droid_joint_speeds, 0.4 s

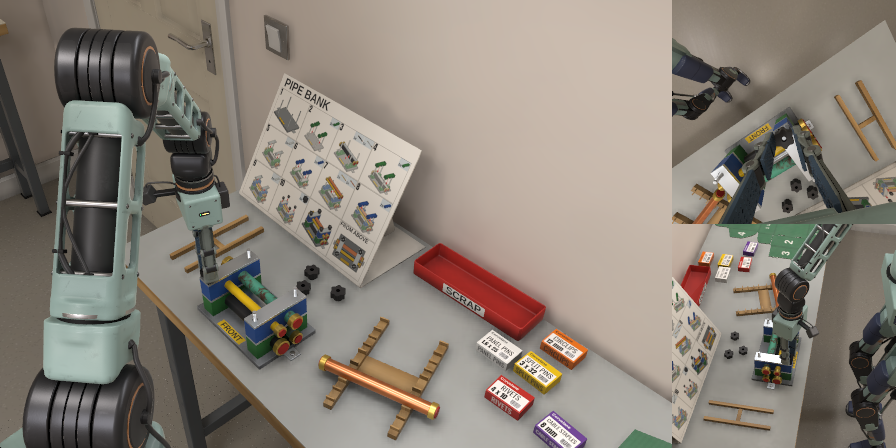R joints -35 32 3 105 -2 43 66, 412 297 124, 0 0 -100, 44 90 0, 30. Torso joints 425. Base. Camera -139 -493 974, 59 51 -63, 66 -75 0

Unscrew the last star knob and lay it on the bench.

[0.39, 0.04, 0.51, 0.00, -0.41, 0.02, -1.85, 0.84, 0.000, 0.000, 0.000, 0.000]
